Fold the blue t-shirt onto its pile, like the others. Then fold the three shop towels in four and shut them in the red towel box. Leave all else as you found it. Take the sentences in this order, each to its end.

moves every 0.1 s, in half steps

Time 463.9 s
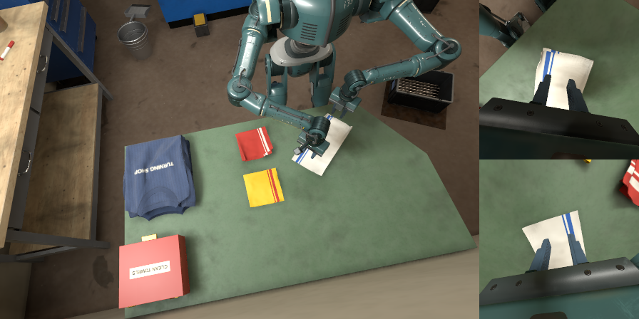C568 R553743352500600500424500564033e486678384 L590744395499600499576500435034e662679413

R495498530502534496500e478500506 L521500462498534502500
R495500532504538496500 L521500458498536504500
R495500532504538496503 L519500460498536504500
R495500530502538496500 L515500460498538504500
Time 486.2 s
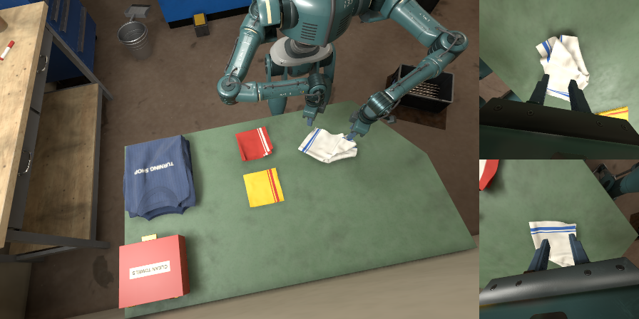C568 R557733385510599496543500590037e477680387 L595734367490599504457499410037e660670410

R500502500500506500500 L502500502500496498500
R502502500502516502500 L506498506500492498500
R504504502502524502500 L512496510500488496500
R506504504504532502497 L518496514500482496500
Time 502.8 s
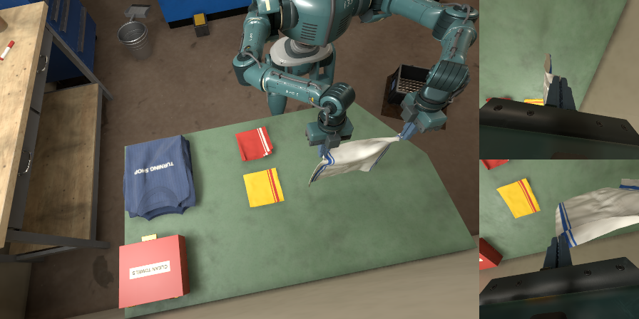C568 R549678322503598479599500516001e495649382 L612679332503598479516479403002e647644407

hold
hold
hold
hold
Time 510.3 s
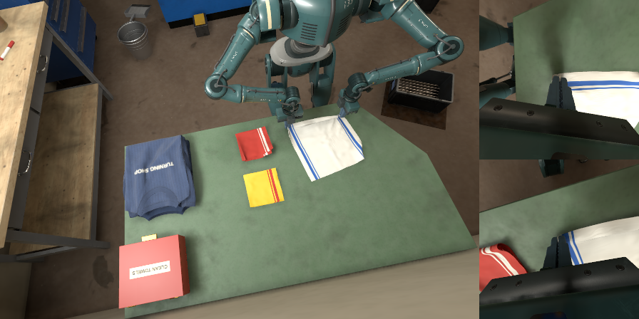C568 R536762395501600495599499517001e462689398 L601762406501600495516495401002e671685421

R500500500498500500510 L500500500500500500510
R500500498500500500505 L500500500502500500505
R500500500502500500504 L500500502502500500511
R498500498502500500500 L498500504502500500500
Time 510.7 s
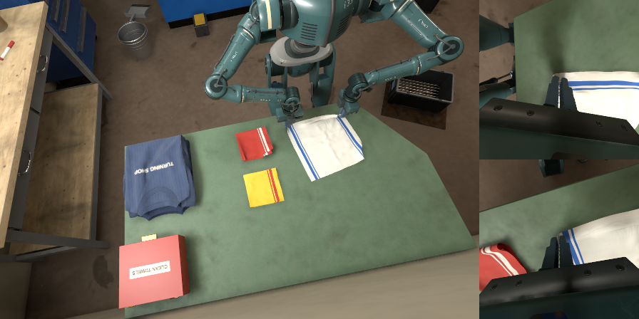C568 R536762395501600496599499517005e462689398 L601762406501600495516495401009e671685421

R494502498502500502515 L498500506504500500515
R492502498504500502500 L498500508504500502500
R490500498504500500508 L498500510504500502510
R490500498504500500500 L498500512
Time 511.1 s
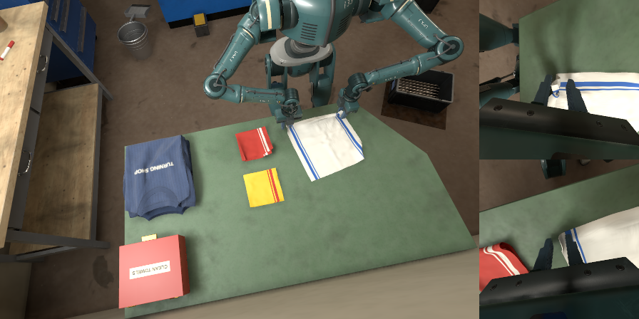C568 R534762395501600498599500516028e461688399 L601762408500600498516498401033e671685422

R488500498 L498500514504500500505
R484500498502500502500 L498500516504500500500
R482500498 L496500520504500500500
R478500496 L497500526506500502500
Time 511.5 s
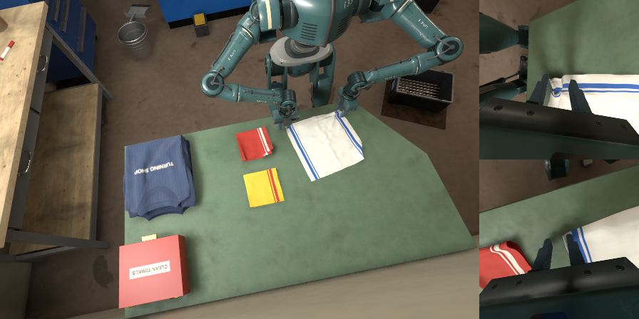C568 R531762395500600500599500516028e459687400 L600762411500600501516501401038e671686422

R478498496500498500505 L495498528506500502500
R484488496500494500500 L496490520506500500500
R494474496500486500506 L498478512504500500503
R500452492500478500500 L500458506e506472496
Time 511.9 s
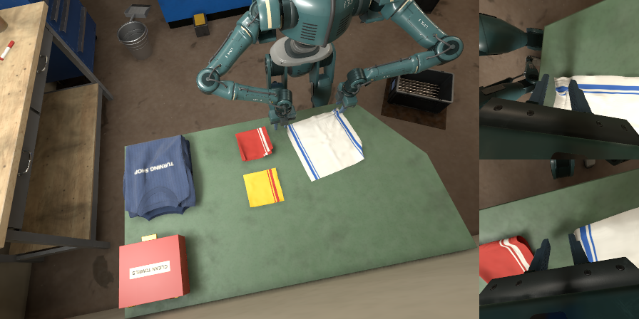C568 R528759394500600500598500522035e455685402 L599760416499600505516505401040e672685422

R502436492500474500500 L500446502
R502446490500468500500 L500452498
R502464490500464500500 L502464496
R506472486500462500500 L504470492498500500500
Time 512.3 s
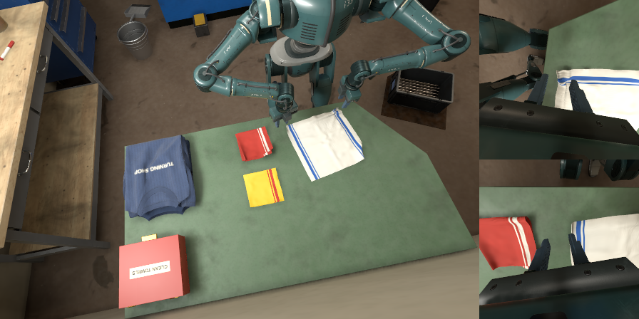C568 R528748392501600500590500544035e454679402 L599750416499600505516505401041e673679421

R508474486500462502500 L504474488
R508474484500462502500 L504476484
R508476482500462500503e510478488 L506476480
R510478480500462500500 L507476476498500498500
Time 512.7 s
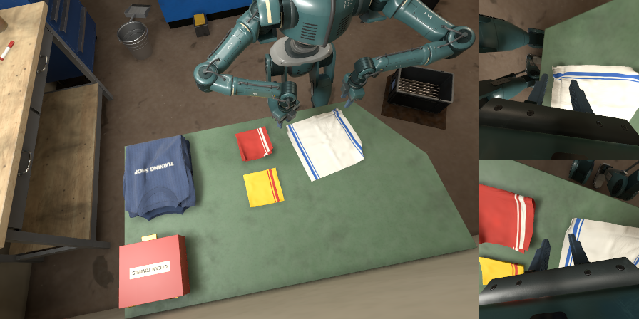C568 R529742388500600500573500569036e456675399 L600744412499600504516504401041e674676422

R512480478500462500500 L507478472
R514480478500462500500 L509478468
R515482476500462500500 L511480464498500500500
R515484474500462500500 L511482460
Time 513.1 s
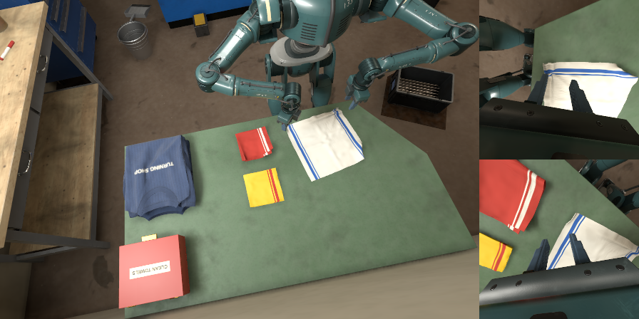C568 R532738383500600500550500587038e459673396 L602739405500600503516503401041e675672422

R515486472500462500500 L511484456
R517486470500462500500 L513486452498500500500
R519488468500462500500 L513488450
R521492468500460500500 L515490446e496484494
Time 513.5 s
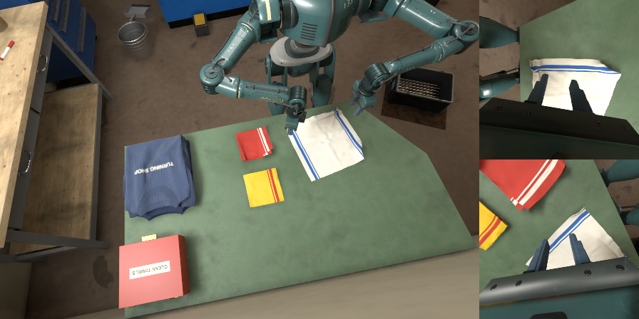C568 R536735376500600501523499597038e463672393 L605736395499600502516502401041e675670421

R521494466498460500500 L515492442
R523494463498462500500 L517492438498500498500
R523496463500464500503 L517494438
R517498470500472500500 L513498448498500500500
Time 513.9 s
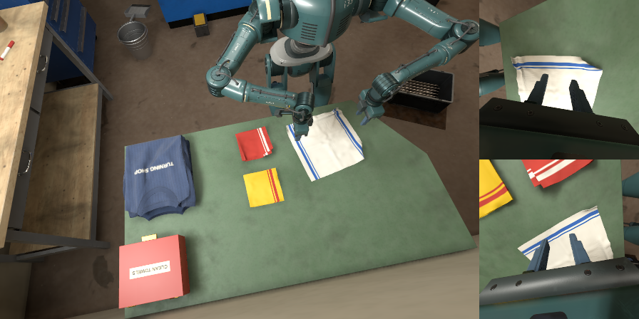C568 R541733368500600501493499600041e469671389 L609734381500600501516501401041e672668419

R512498478498480500500 L509500464
R506498490498490500500 L506500482
R502500498
R500500500500500500500
hold
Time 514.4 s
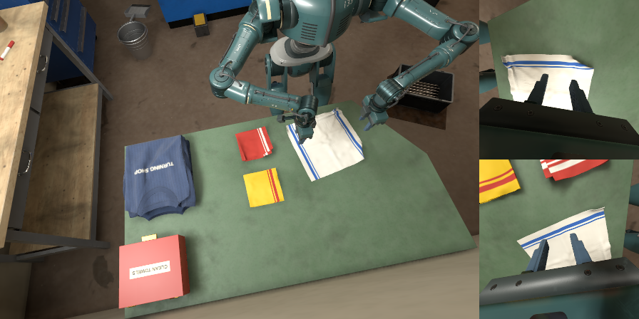C568 R543733366500600500484500599041e471671388 L610734376500600500516500401041e671669418

hold
hold
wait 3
R500502508500506500500 L500500494500508500500
R500502516500514500500 L500500486500516500500
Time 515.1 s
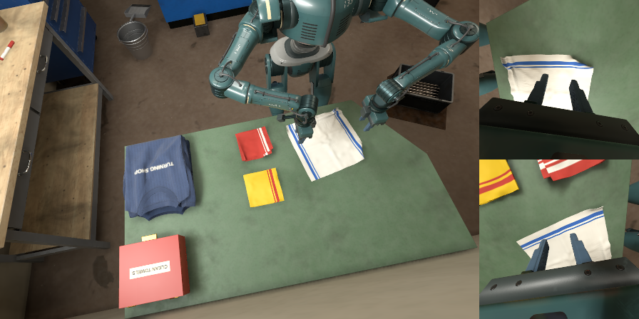C568 R543733367500600500487500599041e471671388 L610734375500600500512500401041e671669418

R503502528500526500500 L495500476500524500500
R507502536500534500500e500496500 L493502468500532500500
R509504540502536500500 L491504464500536500500
R511506540502536500500 L491504464500536500500
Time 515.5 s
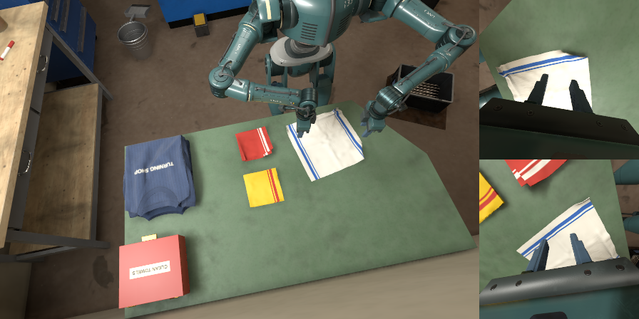C568 R544734373500600500509500600041e471671389 L609735369500600500491500400041e667669415

R513508540500536500500 L489504466500536500500
R515506538500536500500 L487504466500536500500
R517508538500536500500 L487506468500536500500
R517508538502536498500 L487506468500536500500e474498483
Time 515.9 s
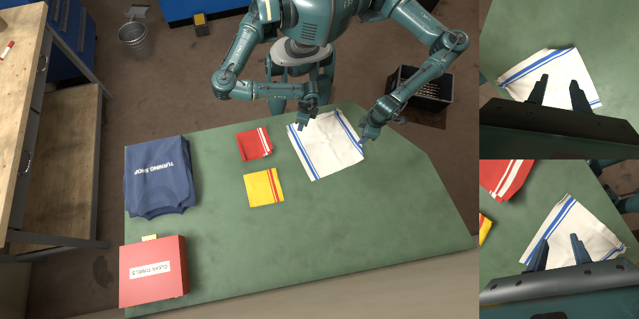C568 R547736382500600500536500593041e473673388 L607736362500600501464501407041e662670411

R519510538502536498500 L485508468498536500500e472500483
R521510536500536500500 L483506468498536500500e476502487
R523512537500536500500 L481510472500536500500e472502485
R525512537502536500500 L479512470500536500500
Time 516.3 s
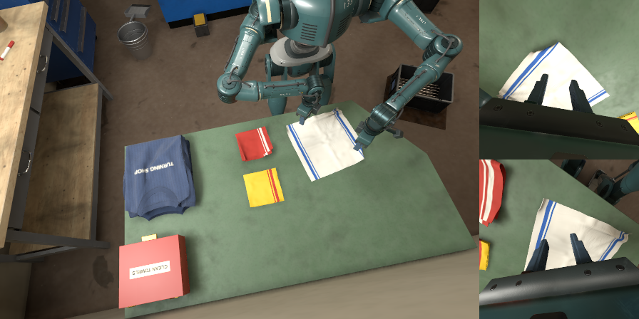C568 R552738391500600500563500578041e477677386 L602738354500600500437500422041e655670407

R529514535502536500500e532510489 L475512471500536500500
R531518535500536500500 L475518473500536500500
R533520535500536498500 L473520473500536500500
R535520537502536498500 L471520473500536502500
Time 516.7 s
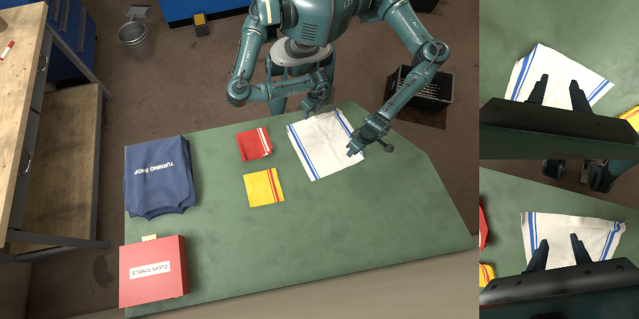C568 R559742399500600500582500558041e484680384 L597742348500600501418501442041e646673404

R539520537500536500500 L467522473498536502500
R539522535500536500500 L469522475498534500500
R533518527500528500500 L476518481500528500500
R522512518500520500500 L482512486500520500500
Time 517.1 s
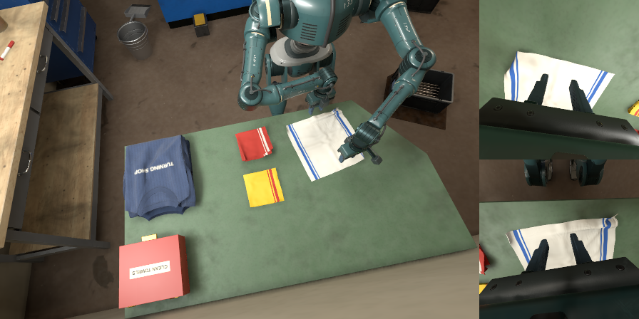C568 R566746405500600500592500539041e494687383 L591746344500600501408500461041e637676401

R510506510
L498502498
R500500500 L500500500
hold
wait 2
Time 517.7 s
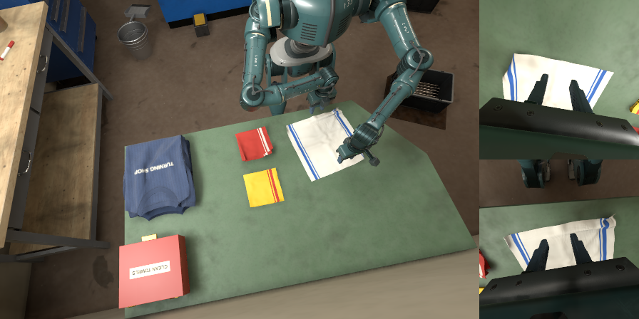C568 R567747406500600500594500535041e496688383 L590747343500600500406500465041e635677401

R500512498 L502512498
R500524496 L502528494
R498536494 L502544494
R498544492 L504550494
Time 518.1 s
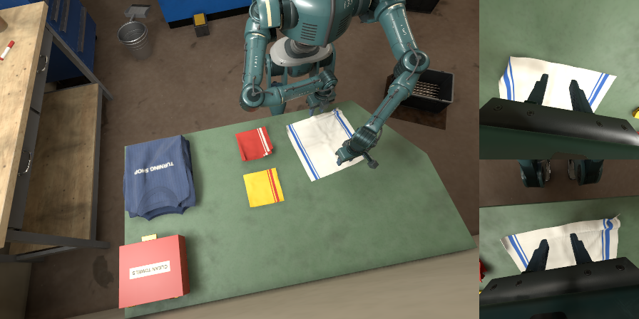C568 R567752405500600500594500535041e495690384 L591752342500600500406500465041e633680401

R500542496 L504546494
R502536498 L502538496
R500530500 L500532500
R498526500 L500526500
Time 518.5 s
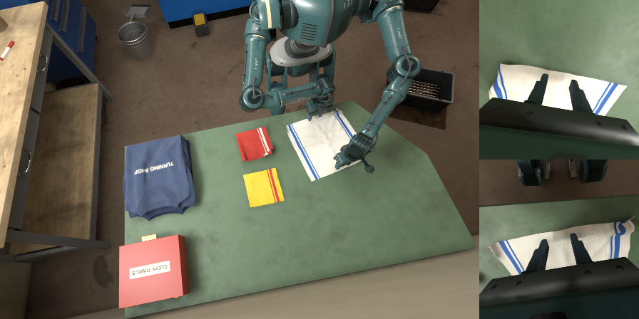C568 R567759405500600500594500535041e495694386 L591760341500600500406500465041e630685402

R500520500e500504502 L500522500e490504500
R500518500e502502502 L500518500
R500512500 L500510498
R500506500500500500497 L500504500500500500497
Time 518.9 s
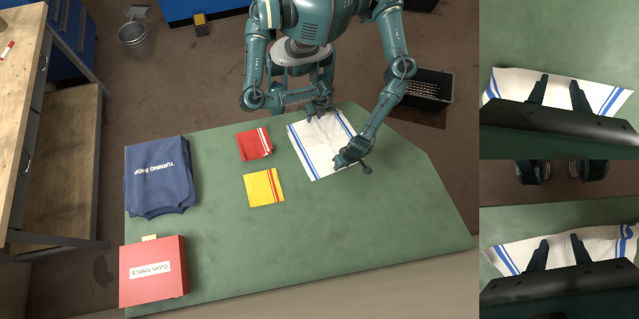C568 R567763405500600500594500535041e496695386 L591765341500600500406500465041e628686402

L500502500
L500502500500500500490
hold
L500502500500500500510
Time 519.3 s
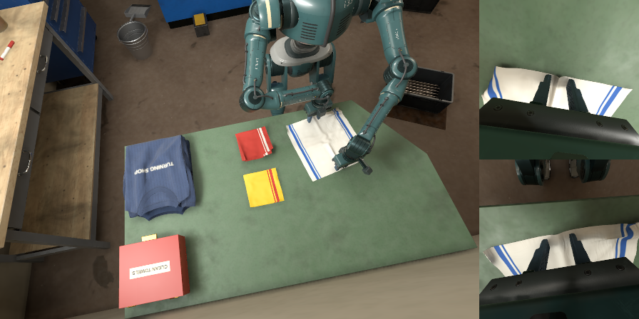C568 R567763405500600500594500535038e496695386 L591765341500600500406500465030e628686402

hold
hold
hold
hold
L502504498
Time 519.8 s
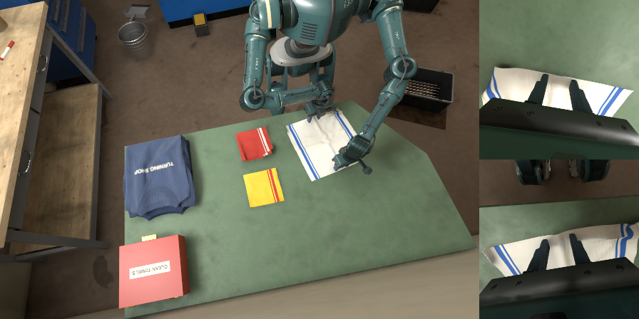C568 R567763405500600500594500535038e496695386 L591765341500600500406500465040e628686402

hold
L500504500
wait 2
R500504500502500500493 L500504500500500500490
L500504500500500500490
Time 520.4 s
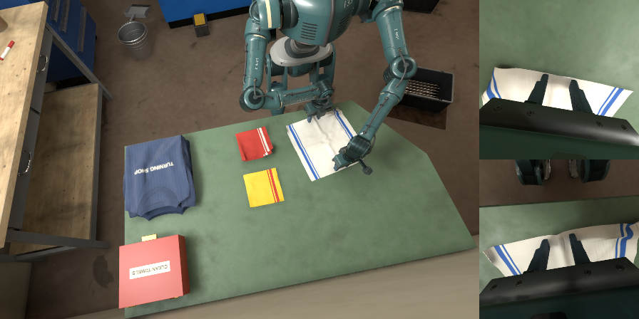C568 R567763405500600500594500535033e496695386 L591765341500600500406500465040e628686402

R500504500500500498490 L500504500500500500490
hold
R498504502500502500503 L500504500500500500496
hold
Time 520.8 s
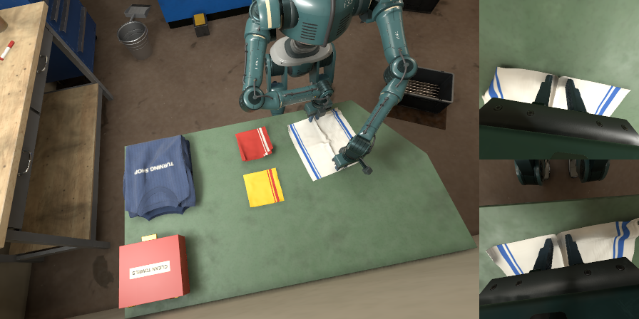C568 R567763405500600500594500535026e496695386 L591765341500600500406500465026e628686402

hold
hold
R500504500502500500490 L500504500502500500492
R500504500502500500490
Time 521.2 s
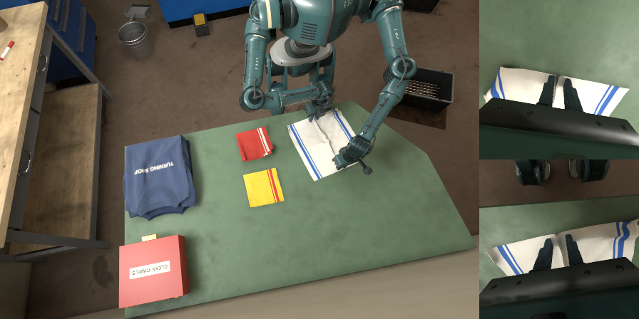C568 R567763405500600500594500535025e496695386 L591765341500600500406500465018e628686402

R500504502500500500493
R500504502500500500504
R498504500500500500494 L500504500500500500494
R498504500
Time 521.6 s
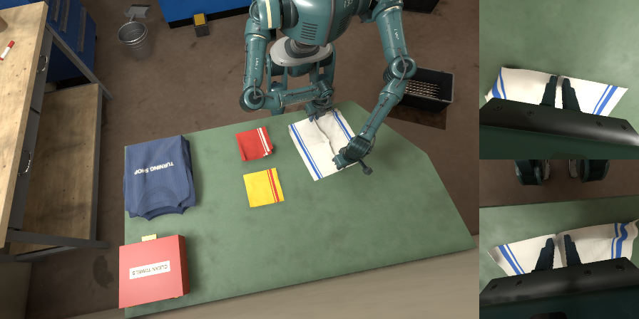C568 R567763405500600500594500535015e496695386 L591765341500600500406500465012e628686402

hold
hold
R500504500502500500494 L500504502500502500494
R500504500502500500494 L500504500500502500494
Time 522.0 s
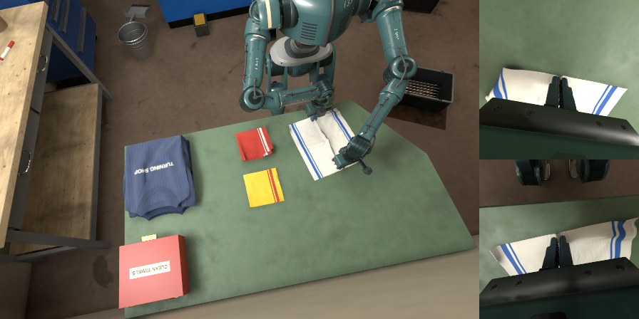C568 R567763405500600500594500535003e496695386 L591765341500600500406500466003e628686402

R500504500500500500495 L500504500500500500500
L500504500500500500495
hold
hold
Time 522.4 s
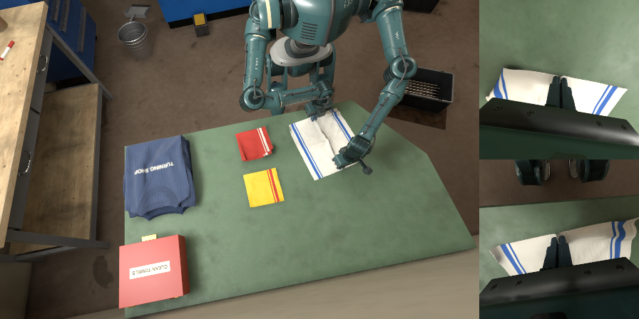C568 R567763405500600500594500535002e496695386 L591765341500600500406500466002e628686402

hold
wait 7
R500490500 L500490500
R500474500 L498472500
R502452500 L500450500
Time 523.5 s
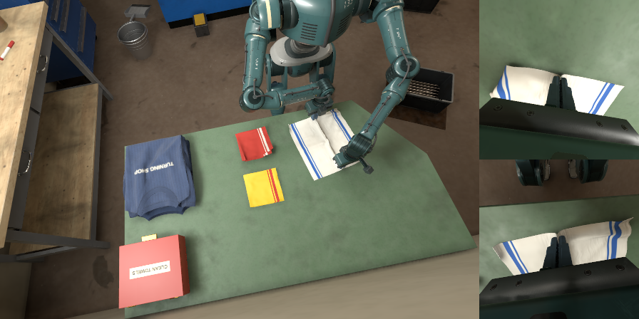C568 R567761405500600500594500535002e496694386 L591762341500600500406500466002e629684402

R500436500 L500434502
R502428502 L500426500
R500426500500498500500e500460486 L500424500502498500500
R498420498500496500500e500454486 L502420500502496500500
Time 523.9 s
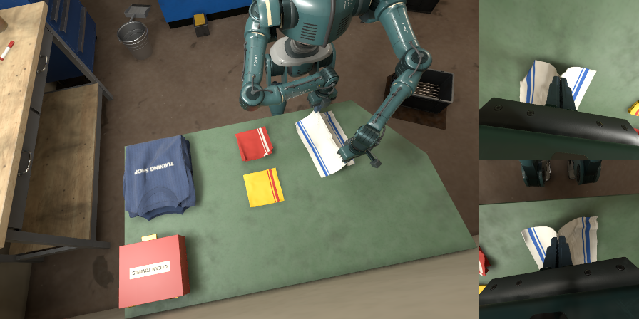C568 R567743405500600500593500536002e495687383 L591744341500600500406500465002e634677401

R496416496502494500500e496452488 L506414500500492500500
R494416494502492500500 L510416500500492500500
R490422492500490500500e496476498 L512424500500492500500e512456500
R488444490500486500500e486464496 L512444500500488498500
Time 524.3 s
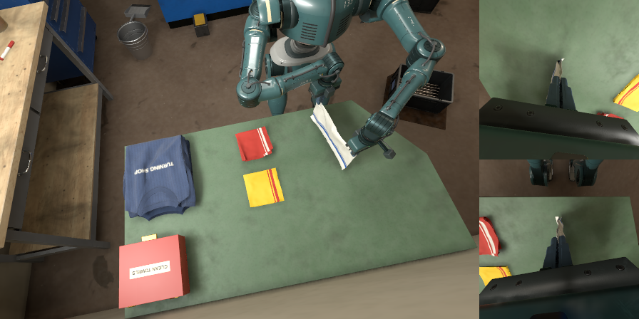C568 R566726403500600500591500542002e494678382 L593726341500600500409500459002e638667401

R486468488500482500500e484468498 L514466502500482498500
R484482482500474500500e480482502 L518482506500474500500
R479490476500468500500 L522490512500466500500
R475492469500464500500 L526494515502462500500
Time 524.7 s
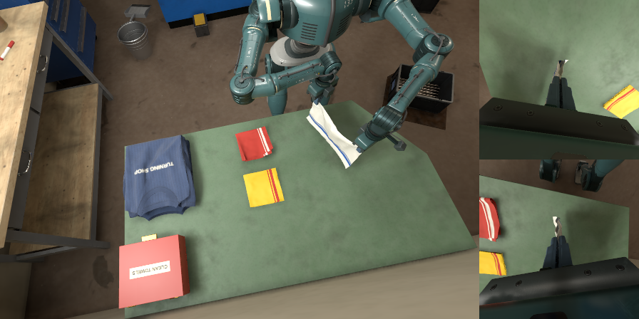C568 R562722400500600500582499557002e489673382 L597723342500600500418500443002e642664402

R473494465498464500500 L530494519502464500500
R469494459498464502500 L533494523500464500500
R467494455498464502500 L535494527500464500500
R467496451500462500500 L535496529500464500500e544488521
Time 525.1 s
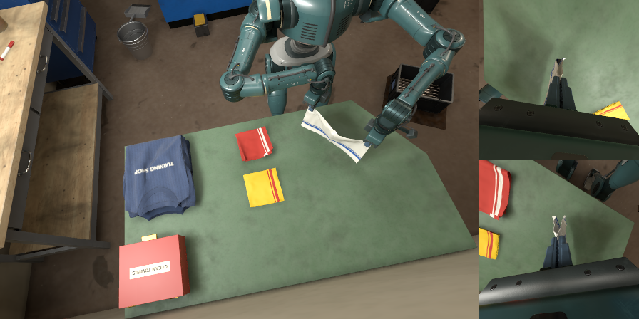C568 R555720390500600500560500580002e481671384 L605721348500600500440500420002e651663405

R469498449500462500500 L533496529500462500500e542492521
R471496447498462500500 L533496531500462500500e543498523
R475498445498464502500 L531498531500464500500e539494523
R479498446498464502500 L527500531500464500500
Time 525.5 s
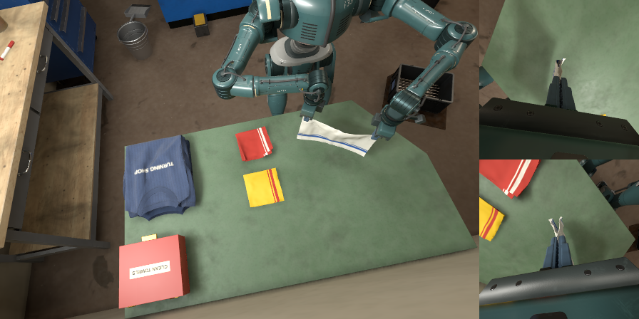C568 R549720378500600500536500593002e475670387 L611721355500600500464500407002e661662410

R483498446500462500500 L521498530502464500500
R491498448500462500500 L515498528502464500500
R497500452498462500500 L511500524500462500500
R505500452496462500500 L506500522498462498500
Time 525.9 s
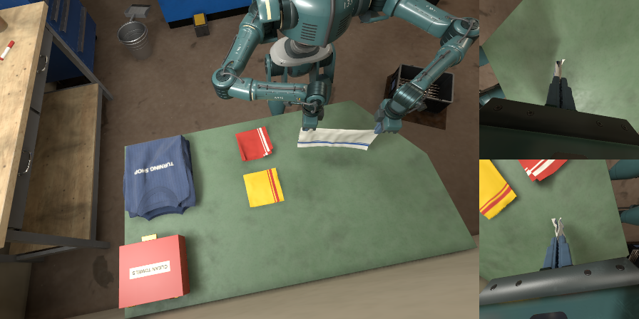C568 R547719367500600500508500600002e474670387 L615720361500600500492500400002e666661414

R511500452494464498500 L502500522496464498500
R515500452494464498500 L502500522496464498500
R517500452494464498500 L502502522496464498500
R521502452494462498500 L500502522496464498500
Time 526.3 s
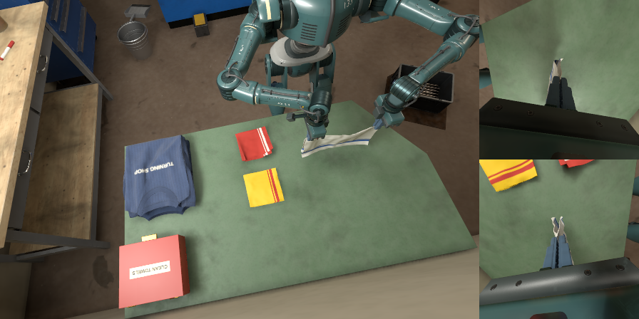C568 R550719357502600497484503599002e479670385 L615720365502600497516497401002e669661417

R523502451494464498500 L500500522496464498500
R527500449496464498500 L501500524494464498500
R531500449496462498500e538494489 L501502524494464498500e510494510
R535502449494462498500e540492489 L501502524496462498500e506490506
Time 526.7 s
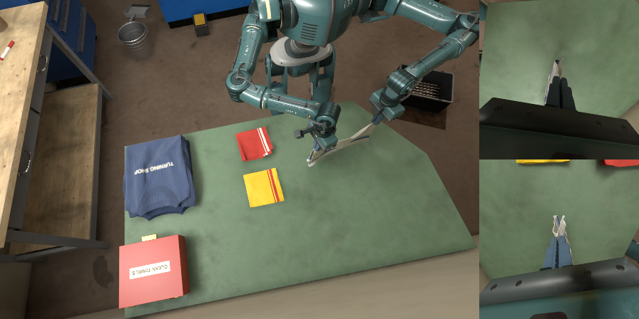C568 R557720345505600495454507589002e486670382 L615721371505600494545492411002e672661419

R537502449494464498500 L499500524496462498500
R541502449494464498500 L499502524496464498500
R545502447494464498500 L501502524496464498500
R549502447494464498500 L499502524496464498500
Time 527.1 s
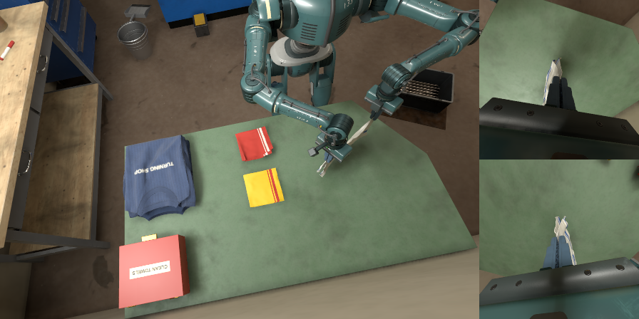C568 R565720335508599493434510575002e498669380 L615721376508599493566489425002e673660420

R549502451494464498500 L499502524496464498500
R541502461496472498500 L498502518496472498500
R529502471496480498500 L498502512498482498500
R516502486 L498500508500490500500
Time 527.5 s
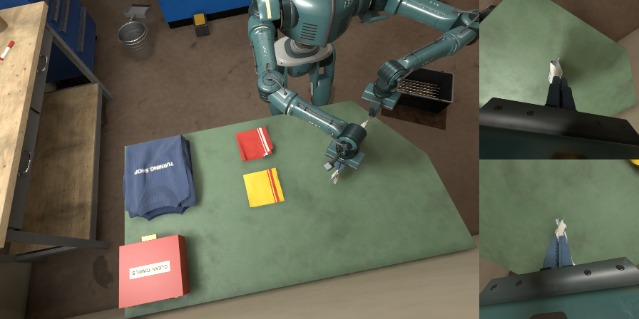C568 R574720326511599492420513559002e512669380 L614721379511599492579486441002e673660420

L500500504500496500500
R498500498
hold
hold
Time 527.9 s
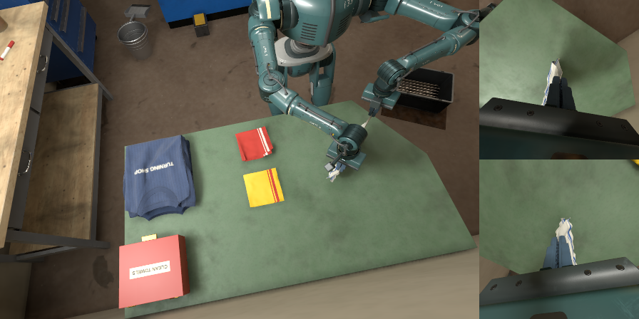C568 R575720325511599492420514558002e513669380 L614721380511599492581486442002e674660420

hold
hold
hold
hold
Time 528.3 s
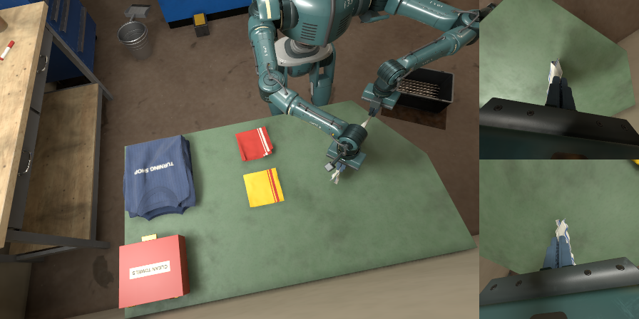C568 R575720325511599492420514558002e513669380 L614721380511599492581486442002e674660420

hold
hold
hold
hold
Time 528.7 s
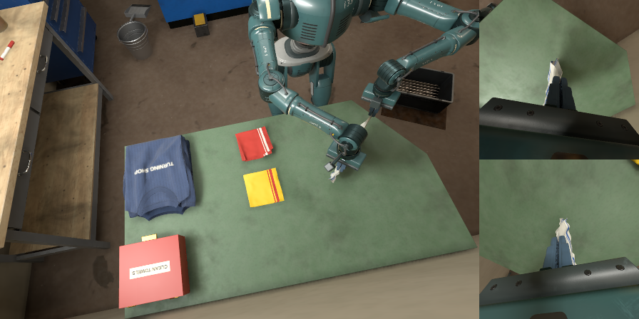C568 R575720325511599492420514558002e513669380 L614721380511599492581486442002e674660420

hold
hold
hold
hold
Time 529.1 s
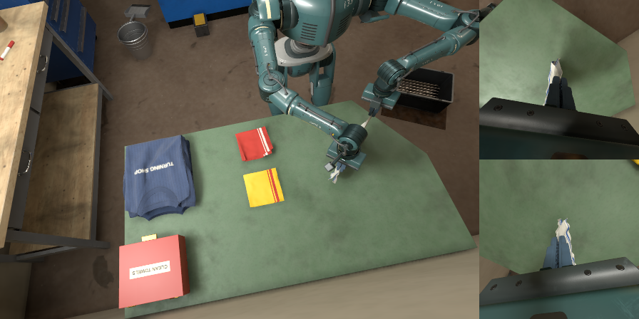C568 R575720325511599492420514558002e513669380 L614721380511599492581486442002e674660420

hold
hold
hold
hold
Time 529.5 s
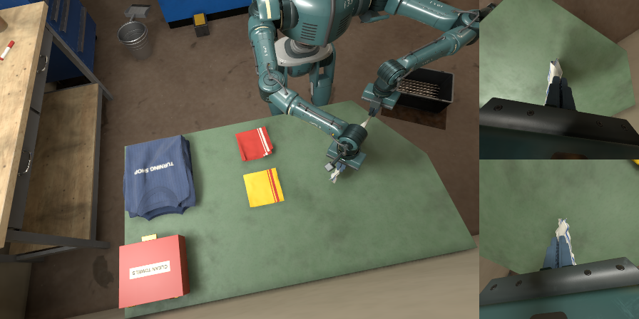C568 R575720325511599492420514558002e513669380 L614721380511599492581486442002e674660420

hold
hold
hold
hold
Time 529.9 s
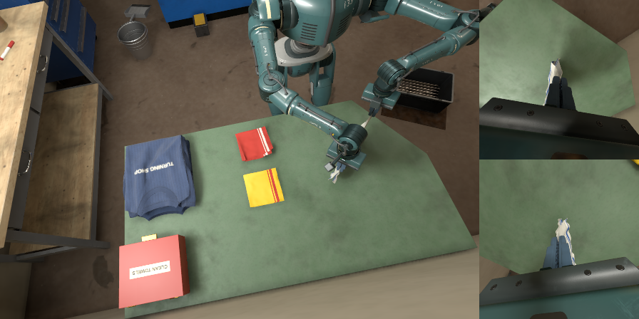C568 R575720325511599492420514558002e513669380 L614721380511599492581486442002e674660420

hold
hold
hold
hold
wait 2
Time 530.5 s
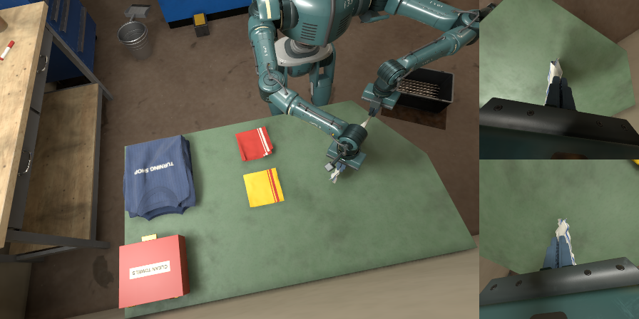C568 R575720325511599492420514558002e513669380 L614721380511599492581486442002e674660420

hold
hold
R496512500 L500512502
R496526500 L500526502
R492540500498500498500 L496538504500500498500
